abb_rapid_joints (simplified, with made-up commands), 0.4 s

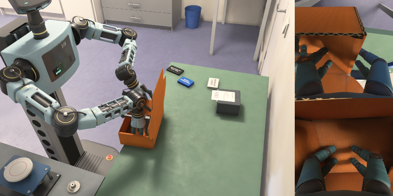R joints 68 17 -85 74 70 -82 -37, 503 -46 818, 0 0 -100, -9 100 0, 34, tips 19 -25 131, 19 25 131, -19 25 131, -19 -25 131. L joints 58 40 -82 116 34 -82 -8, 483 114 859, 49 3 -87, -10 99 -3, 66, tips 18 37 131, 19 -46 131, -19 -38 131, -19 38 131. Torso joints 698. Base. Camera 896 -790 1770, -31 69 -65, 93 36 -7
T_ROB_R: MoveAbsJ [67.6,16.6,-85.0,74.2,69.8,-82.5,-37.2], v10, fine, tool0;
T_ROB_R: g_MoveTo 33.7;
T_ROB_R: Set_thumb [18.6,-25.2,130.8];
T_ROB_R: Set_index [18.6,24.6,131.0];
T_ROB_R: Set_middle [-18.6,24.8,131.2];
T_ROB_R: Set_ring [-18.6,-25.0,130.8];
T_ROB_L: MoveAbsJ [58.0,40.4,-81.6,115.5,33.7,-82.4,-7.9], v10, fine, tool0;
T_ROB_L: g_MoveTo 66.2;
T_ROB_L: Set_thumb [18.2,36.9,130.9];
T_ROB_L: Set_index [18.6,-45.5,131.2];
T_ROB_L: Set_middle [-18.6,-38.1,131.0];
T_ROB_L: Set_ring [-18.6,37.8,131.2];
Set_torso [698.3];
Set_base [0.0,0.0,0.0];

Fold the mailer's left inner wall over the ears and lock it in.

T_ROB_R: MoveAbsJ [66.9,16.3,-85.5,73.1,69.4,-81.6,-37.8], v20, fine, tool0;
T_ROB_R: g_MoveTo 36.2;
T_ROB_R: Set_thumb [18.6,-25.5,131.3];
T_ROB_R: Set_index [18.6,27.0,131.9];
T_ROB_R: Set_middle [-18.6,25.8,131.7];
T_ROB_R: Set_ring [-18.6,-26.4,131.2];
T_ROB_L: MoveAbsJ [55.7,46.5,-79.7,115.6,37.8,-71.3,-12.5], v80, fine, tool0;
T_ROB_L: g_MoveTo 58.8;
T_ROB_L: Set_thumb [18.2,28.7,130.9];
T_ROB_L: Set_index [18.6,-45.6,131.3];
T_ROB_L: Set_middle [-18.6,-30.3,131.0];
T_ROB_L: Set_ring [-18.6,30.0,131.2];
Set_torso [697.4];
Set_base [-0.1,0.1,0.0];
